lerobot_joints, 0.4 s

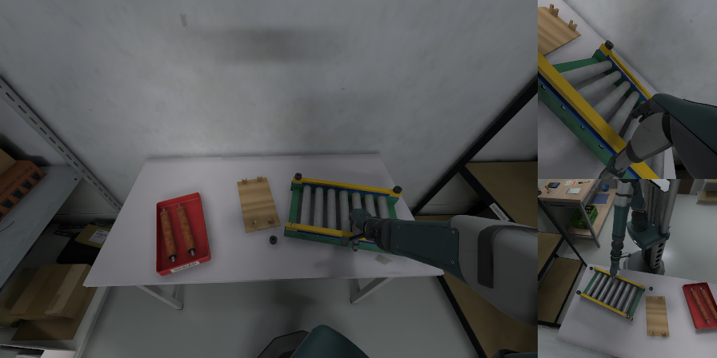R joints -37 16 133 -6 -5, 419 285 100, 3 -4 -100, 76 65 0, 66, tips 15 -8 124, 15 102 125, 6 44 74. Torso joints 543. Base. Head 48 49. Camera -8 231 742, 44 49 -75, 74 -67 0
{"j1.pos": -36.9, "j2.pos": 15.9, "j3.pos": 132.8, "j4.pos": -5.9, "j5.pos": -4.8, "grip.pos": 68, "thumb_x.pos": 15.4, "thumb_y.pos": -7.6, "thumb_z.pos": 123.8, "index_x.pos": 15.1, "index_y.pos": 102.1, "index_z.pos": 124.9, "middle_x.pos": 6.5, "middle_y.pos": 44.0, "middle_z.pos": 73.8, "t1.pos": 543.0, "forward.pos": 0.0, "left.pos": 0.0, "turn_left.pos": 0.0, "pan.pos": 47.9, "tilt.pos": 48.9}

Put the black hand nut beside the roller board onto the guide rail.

{"j1.pos": -42.2, "j2.pos": 13.4, "j3.pos": 133.2, "j4.pos": -3.7, "j5.pos": -4.0, "grip.pos": 46, "thumb_x.pos": 15.5, "thumb_y.pos": 5.0, "thumb_z.pos": 124.3, "index_x.pos": 15.1, "index_y.pos": 81.2, "index_z.pos": 125.3, "middle_x.pos": 6.5, "middle_y.pos": 43.6, "middle_z.pos": 73.6, "t1.pos": 542.9, "forward.pos": 0.0, "left.pos": 0.0, "turn_left.pos": 0.0, "pan.pos": 47.9, "tilt.pos": 48.9}
